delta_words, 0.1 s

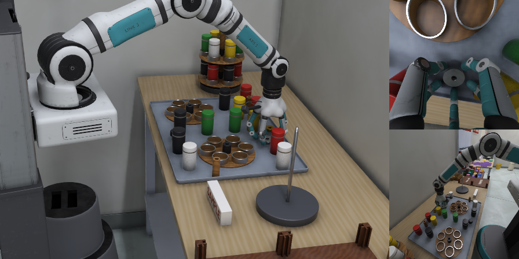R 269 850 1611, 0 100 0, 45 0 89, 58, tips 0 -37 147, 35 -12 146, 22 30 146, -22 30 146, -35 -11 147. Base. Camera 873, 1 46 89, 100 -3 0

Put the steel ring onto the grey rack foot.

R down 5 open 1t500500500i500500500m500500500r500500500l500500500 B500500500
